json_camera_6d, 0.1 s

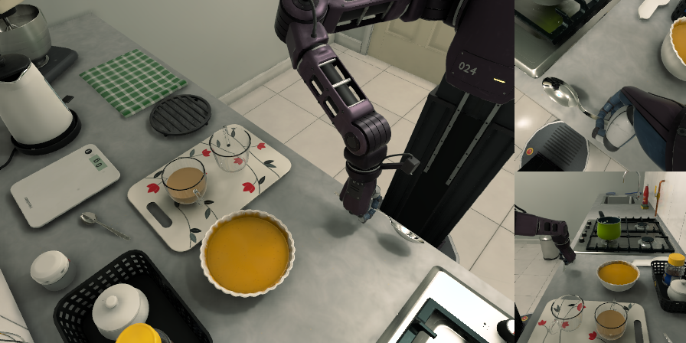R 247 80 704, 58 33 75, -53 84 4, 0, tips 14 34 89, 16 42 91, 5 37 53, -8 34 48, -18 35 44. Camera 1539, -4 -65 -76
{"arm": {"position": [0.247, 0.080, 0.704], "rotation": [0.616, 0.424, -0.664, -0.534, 0.844, 0.044], "gripper": 0.000, "thumb": [0.014, 0.034, 0.089], "index": [0.016, 0.042, 0.091], "middle": [0.005, 0.037, 0.053], "ring": [-0.008, 0.034, 0.048], "little": [-0.018, 0.035, 0.044]}}

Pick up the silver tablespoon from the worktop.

{"arm": {"position": [0.246, 0.063, 0.684], "rotation": [0.617, 0.423, -0.664, -0.532, 0.845, 0.045], "gripper": 0.000, "thumb": [0.019, 0.055, 0.074], "index": [0.021, 0.023, 0.074], "middle": [0.005, 0.038, 0.053], "ring": [-0.008, 0.034, 0.048], "little": [-0.018, 0.035, 0.043]}}
